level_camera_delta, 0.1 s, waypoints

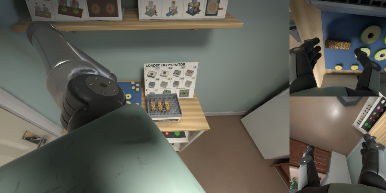R 514 324 -73, 0 100 0, -53 0 85, 126, tips 0 -75 145, 23 74 147, 0 74 147, -23 74 147. L -175 723 416, 0 100 1, -3 -1 100, 91, tips 0 55 145, 23 -54 147, 0 -53 146, -23 -55 146. Base. Head 58 52. Camera 783, 0 79 61, 100 0 0

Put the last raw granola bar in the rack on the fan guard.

R499500499500500500500 L500525500500498500499t500500500i500500500m500500500r500501500 B500500500 E498500
